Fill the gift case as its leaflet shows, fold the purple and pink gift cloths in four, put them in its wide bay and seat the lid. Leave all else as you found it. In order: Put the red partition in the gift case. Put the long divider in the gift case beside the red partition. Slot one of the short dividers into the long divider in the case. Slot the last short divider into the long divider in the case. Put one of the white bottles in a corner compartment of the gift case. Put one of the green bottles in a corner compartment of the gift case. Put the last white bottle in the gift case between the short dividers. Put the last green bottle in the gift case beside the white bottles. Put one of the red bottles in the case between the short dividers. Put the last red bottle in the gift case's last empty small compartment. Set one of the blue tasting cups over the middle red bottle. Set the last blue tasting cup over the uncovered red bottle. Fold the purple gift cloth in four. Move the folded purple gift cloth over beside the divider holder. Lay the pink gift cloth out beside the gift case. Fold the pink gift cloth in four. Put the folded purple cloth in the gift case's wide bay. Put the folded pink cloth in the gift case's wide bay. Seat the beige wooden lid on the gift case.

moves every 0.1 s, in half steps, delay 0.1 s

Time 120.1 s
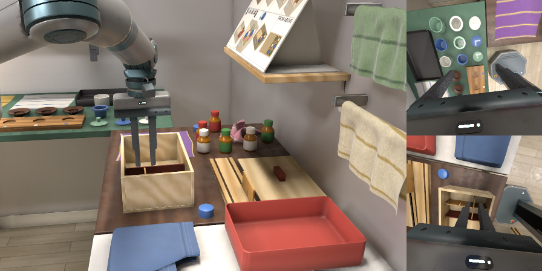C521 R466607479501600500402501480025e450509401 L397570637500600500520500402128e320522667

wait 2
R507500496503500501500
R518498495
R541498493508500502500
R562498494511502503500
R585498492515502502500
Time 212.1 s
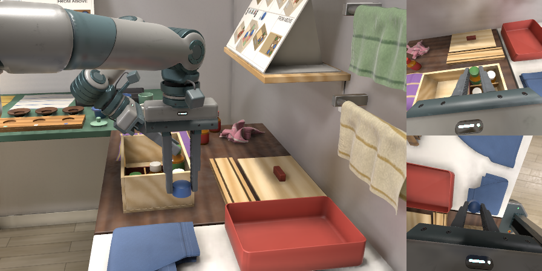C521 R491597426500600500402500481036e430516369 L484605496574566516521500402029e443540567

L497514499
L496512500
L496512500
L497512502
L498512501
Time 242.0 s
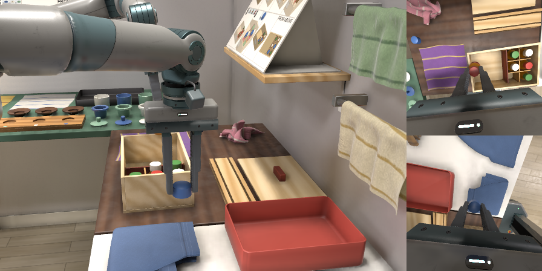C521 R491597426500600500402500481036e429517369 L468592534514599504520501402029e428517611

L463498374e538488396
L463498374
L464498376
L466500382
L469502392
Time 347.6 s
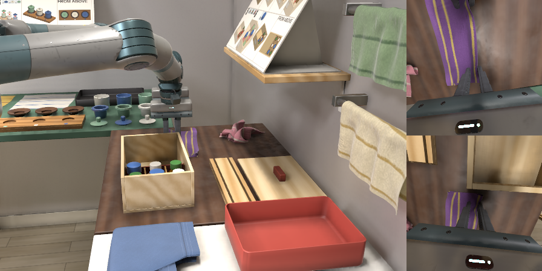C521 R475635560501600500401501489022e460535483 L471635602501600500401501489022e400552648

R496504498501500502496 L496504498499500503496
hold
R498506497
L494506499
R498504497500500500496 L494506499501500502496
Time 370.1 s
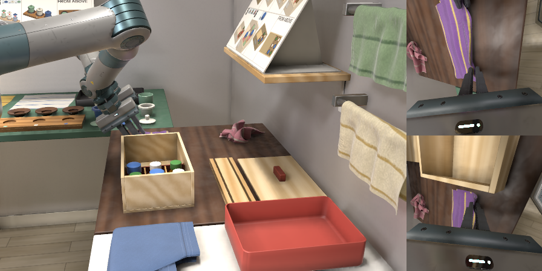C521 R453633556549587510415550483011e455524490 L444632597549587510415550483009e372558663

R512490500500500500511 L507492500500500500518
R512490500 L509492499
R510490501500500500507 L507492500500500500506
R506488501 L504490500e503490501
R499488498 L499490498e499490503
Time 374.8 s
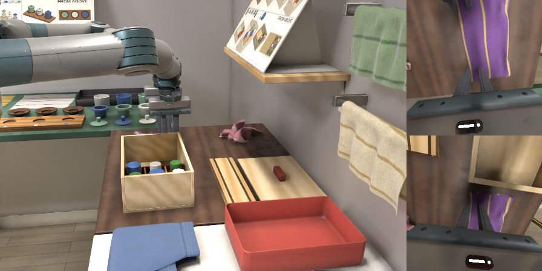C521 R474633562500600500402500480020e460539482 L465633602501600500402501480024e396551651

R499518498 L499518498
R499516498 L499516498
L499514498501500502497
R499510498 L499512498501500502490
R499508498 L499508498
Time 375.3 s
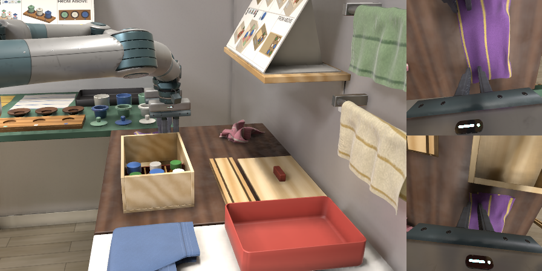C521 R474635562501600500402501480020e460540482 L464635602500600500402500481014e397552651

L500506500500500500509
R499506498500500500497 L500504500500500500505
R496504498 L497504499
R496504498500500500497 L494504499501500497496
R495504496
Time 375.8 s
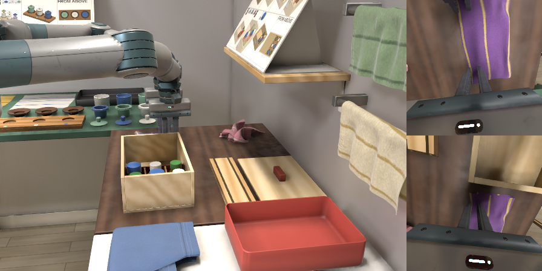C521 R473635562500600500402500480015e460540482 L465635601500600500402500481015e397552650

R493504497500500500496 L492504498502500499496
L492504498
R493502497502500499497 L492504498500500500497
R492504495 L491504496500500500500
R492504495500500500497 L492504498500500500497
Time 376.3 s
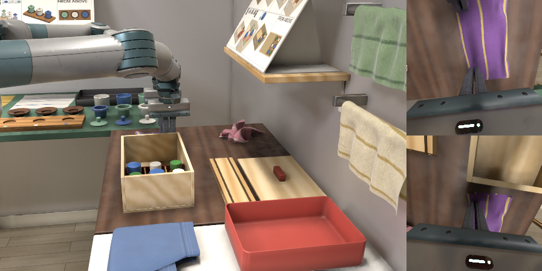C521 R473635562500600500402500480005e460540482 L464635601501600500402501481007e396552651

R491504496 L491504496
R492504495 L492504498
R491504496 L490504499
L490504499
R492504495 L492504498
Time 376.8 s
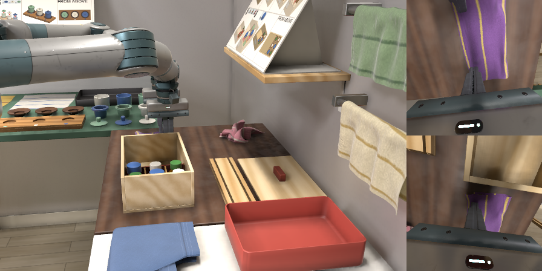C521 R472635562500600500402500480000e461540482 L463635601501600500402501481002e396552651

hold
hold
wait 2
R498496497498500501508
R498494497499502503512
R501490497498502504500
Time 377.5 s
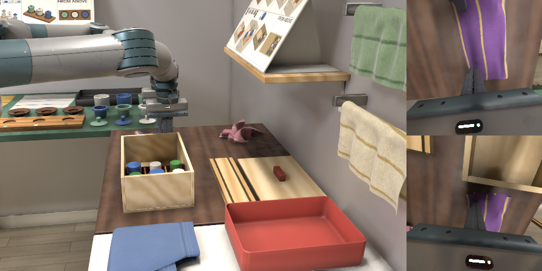C521 R471635562500600500402500480000e461540482 L462635601501600500402501481002e395552652

R502488499499502506505
R504490500
R504494500499500503504
R503498498
R503500498499500503500
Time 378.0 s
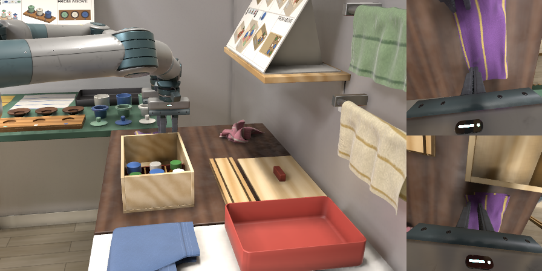C521 R472633562497600499402497481021e460540482 L462635601501600500402501481002e395552652

R503500498
hold
hold
hold
hold
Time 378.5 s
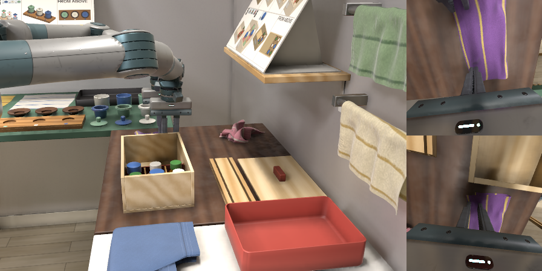C521 R473633562496600499402496481021e460541482 L462635601501600500402501481002e395552652

R499504498
R499508498
R499514498
R499514498
R499514498
R499512498
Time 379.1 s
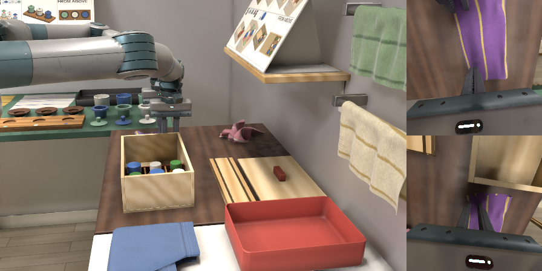C521 R473635562496600499402496481021e460541483 L462635601501600500402501481002e395552652

R499508498
R499506498
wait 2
R499504498
R498504497500500500497
hold
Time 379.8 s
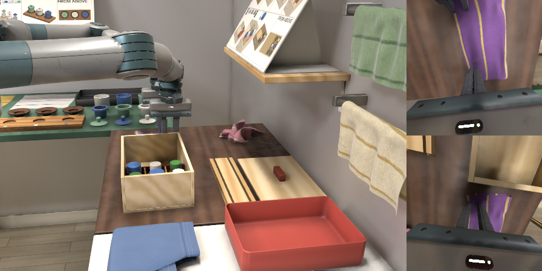C521 R473635562497600499402497481019e460541483 L462635601500600500402500480002e395552652

R495504496500500500496
R493504497
R492504495501500502497
R491504496
R492504495501500502497
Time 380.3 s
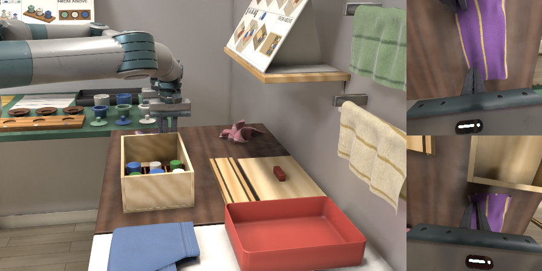C521 R473635562497600499402497481011e460541483 L462635601500600500402500480002e395552652

R491504496
R492504495498500501497
R492504495
R492504495
R492504495
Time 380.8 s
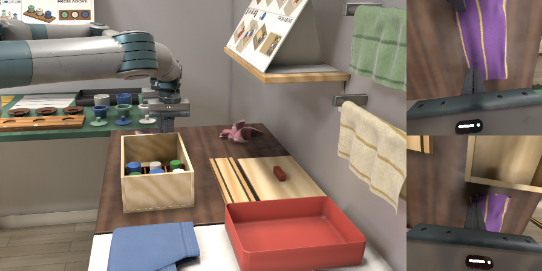C521 R472635562497600499402497481000e460541482 L462635601500600500402500481002e395552652

R491506496
hold
R493504497
R495504496
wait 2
R498494497500500500507
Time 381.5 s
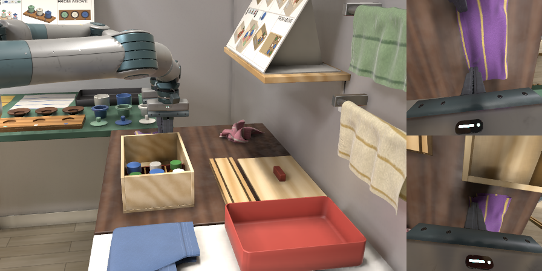C521 R471635562497600499402497481000e460541482 L462635601500600500402500481002e395552652

R496490498500498500510
R496488498
R496486498502498499511
R493490497
R493494497502500499510
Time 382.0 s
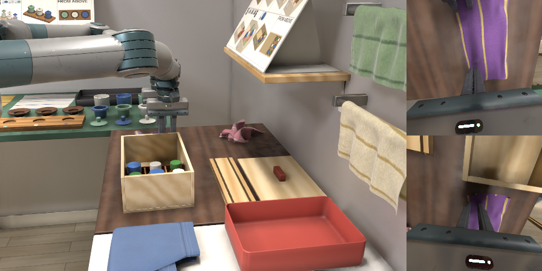C521 R471633562497600499402497480021e461540482 L462635601500600500402500481002e395552652

R492498495
R492500495501500497509
R492502495
R493502497
hold
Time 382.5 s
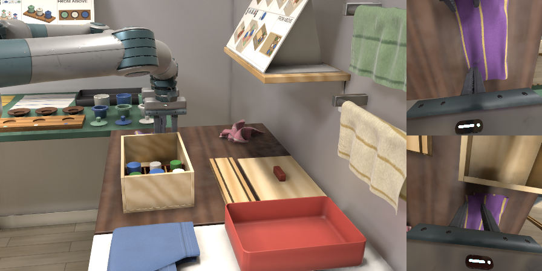C521 R469633561498600500402498480040e461539481 L462635601500600500402500481002e395552652

hold
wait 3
R497502499
R497506499
R499512498
R499514498
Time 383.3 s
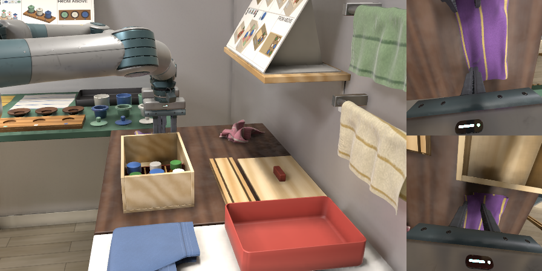C521 R469634561499600500402499480040e461539481 L462635601500600500402500481002e395552652

R499516498
R498514497
R498512497
R498508497
hold
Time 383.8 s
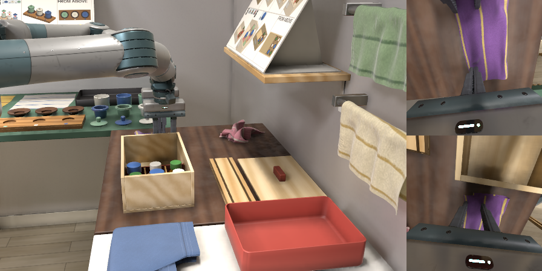C521 R469635561499600500402499480040e461540481 L462635601501600500402501480002e395552652

R498506497
hold
hold
R498504497
hold
hold
hold
hold
R498506497
R498506497500500500500
hold
hold
hold
R498504497500500500500
hold
R498506497
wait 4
R496506498500500500496
hold
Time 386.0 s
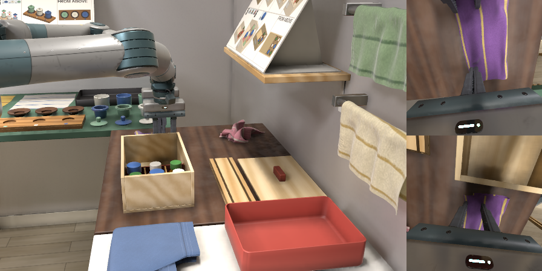C521 R469635561500600500402500480040e461540481 L462635601500600500402500481002e395552652

R493504497500500500495
R492506495
R492506495500500500497
R491506496
R491506496500500500496
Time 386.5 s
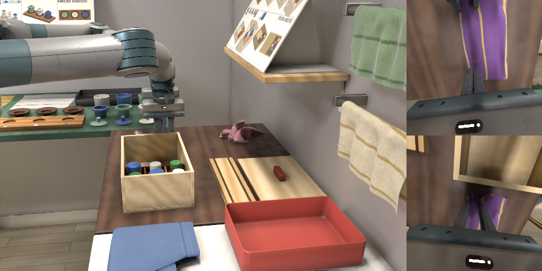C521 R468635561500600500402500480028e461539481 L462635601500600500402500481002e395552652

R491504496
R491506496500500500495
R492506495
R492506495500500500496
R491504494
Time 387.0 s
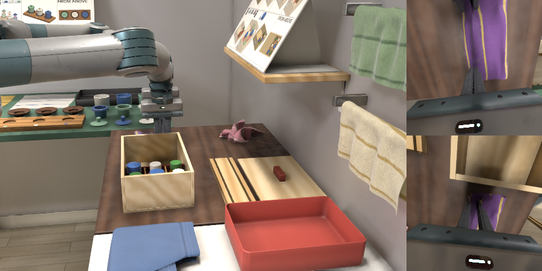C521 R467635561500600500402500480020e461539481 L462635601500600500402500481002e395552652

R491506494500500500496
R491506494
R492506495498500501497
R492506495
R491506496498500501497
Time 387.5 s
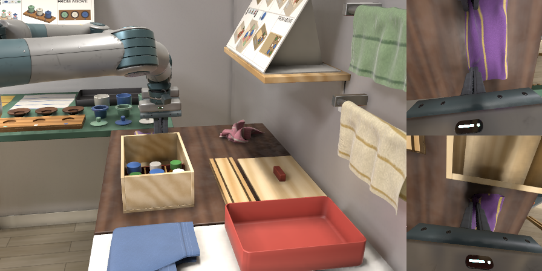C521 R466635561500600500402500480010e461539480 L462635601500600500402500481002e395552652

R490506495
R490506495501500502495
R491504494501500502495
R492506495
hold
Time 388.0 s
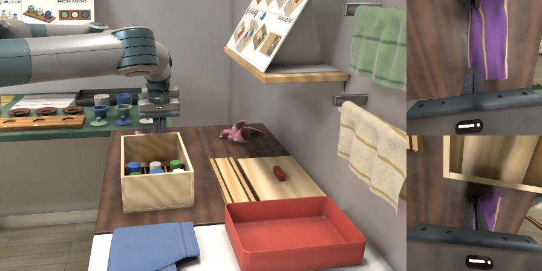C521 R465635561500600500402500480007e461539480 L462635601500600500402500481002e395552652

hold
hold
R497504495
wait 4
R497506495500500500505
hold
R498504497500500500497
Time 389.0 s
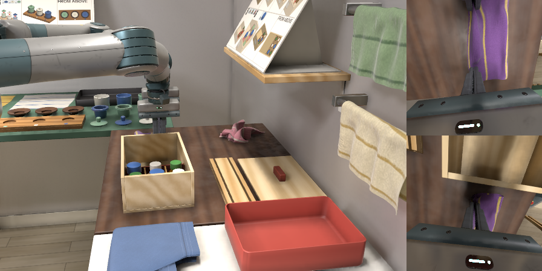C521 R465635561500600500402500480012e461539480 L462635601500600500402500481002e395552652

R501506497
R502506496498500501505
R505504497
R506504498500500500506
R506504498
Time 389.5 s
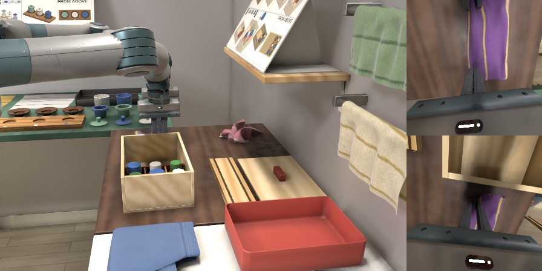C521 R465635561499600500402499480015e461539480 L462635601500600500402500481002e395552652

R506504498500500500504
R506506498
R506506498500500500504
R506506498
R506504498500500500504
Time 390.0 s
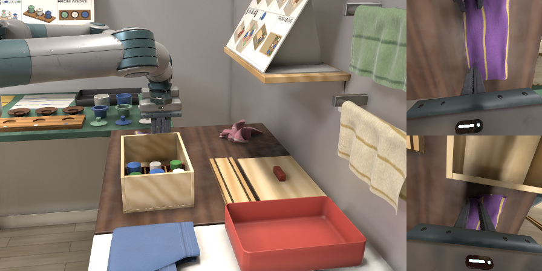C521 R466635561499600500402499480026e461539480 L462635601500600500402500481002e395552652

R506506498
R506506498499500498505
R506506498
R506506498500500500504
R508506497
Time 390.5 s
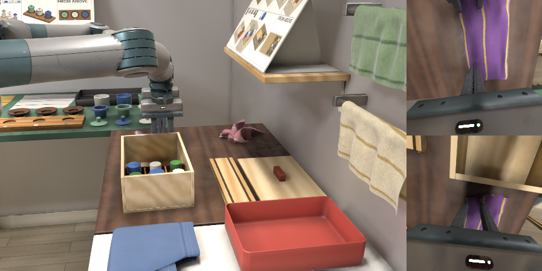C521 R467635561500600500402499480035e461539481 L462635601500600500402500481002e395552652

R506506498500500500504
R506506498
hold
R503506498
hold
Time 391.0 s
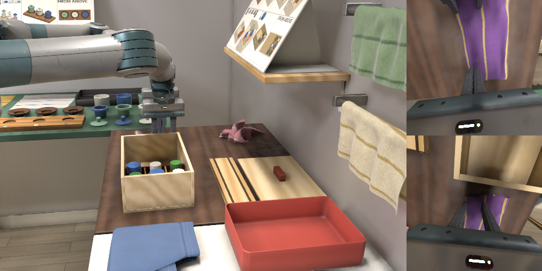C521 R468635561499600500402499480043e461540481 L462635601500600500402500480002e395552652

hold
hold
R501494497
R501490497502502499497
R502484496
R502480496502502499494
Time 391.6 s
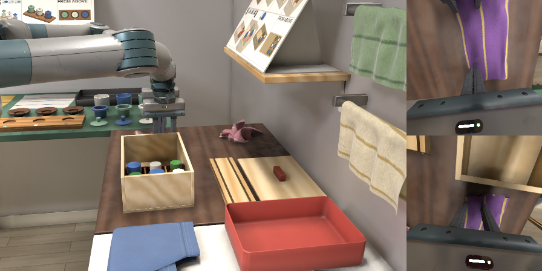C521 R469634561500600500402500480040e461540481 L462635601500600500402500481002e395552652

R503484498
R507492500500500500494
R510498501
R510502501
hold
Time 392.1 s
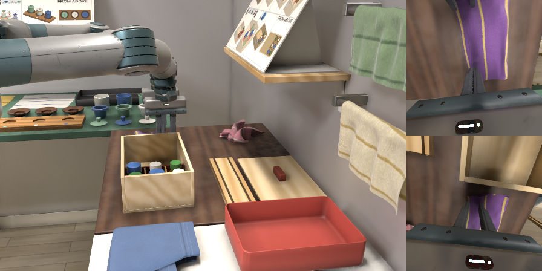C521 R470632561500600500402500481028e461538480 L462635601500600500402500481002e395552652

hold
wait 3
R499502498
R499510498499500498500
R499518498
R499522498
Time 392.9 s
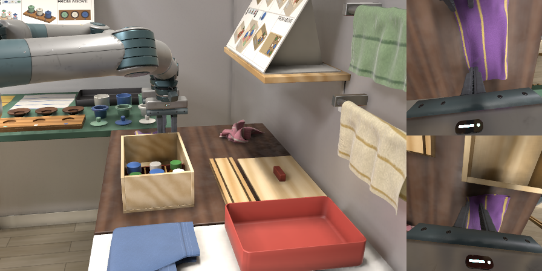C521 R471633562500600500402500481028e461539481 L462635601500600500402500481002e395552652

R499522498
R498518497
R499516498
R499512498
R499508498
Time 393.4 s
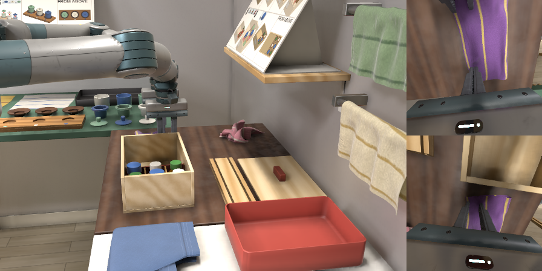C521 R471635562500600500402500481028e461540481 L462635601501600500402501480002e395552652

hold
R499506498
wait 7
R499506498500500500500
hold
R499506498501500502500
